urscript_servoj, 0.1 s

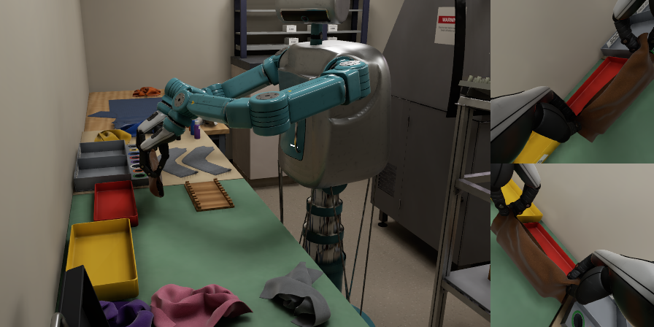R joints 64 25 -58 93 35 -81 46, 580 -104 140, 0 0 -100, 99 15 0, 0, tips 12 47 121, 23 55 125, 4 56 126. L joints 85 28 -86 89 51 -69 60, 586 98 140, -3 0 -100, -99 12 3, 0, tips 17 -44 122, 17 -58 125, 4 -52 123. Torso joints 341. Base. Camera 706 1432 589, -27 -91 -31, -96 28 0
servoj([1.1252, 0.4306, -1.0115, 1.6305, 0.6023, -1.4199, 0.7955]) # right
rq_move(255) # right
set_thumb([0.012, 0.047, 0.121]) # right
set_index([0.023, 0.055, 0.125]) # right
set_middle([0.004, 0.056, 0.126]) # right
servoj([1.4868, 0.4860, -1.5088, 1.5616, 0.8827, -1.2062, 1.0552]) # left
rq_move(255) # left
set_thumb([0.017, -0.044, 0.122]) # left
set_index([0.017, -0.058, 0.125]) # left
set_middle([0.004, -0.052, 0.123]) # left
set_torso([0.341])
set_base([0.000, 0.000, 0.0000])

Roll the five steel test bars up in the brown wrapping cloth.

servoj([1.1486, 0.4352, -0.9987, 1.6527, 0.6190, -1.4515, 0.7960]) # right
set_thumb([0.018, 0.070, 0.109]) # right
set_index([0.019, 0.035, 0.115]) # right
set_middle([0.005, 0.044, 0.120]) # right
servoj([1.5137, 0.4926, -1.4970, 1.5812, 0.9007, -1.2312, 1.0535]) # left
set_thumb([0.019, -0.068, 0.110]) # left
set_index([0.020, -0.037, 0.116]) # left
set_middle([0.005, -0.047, 0.120]) # left
set_torso([0.331])
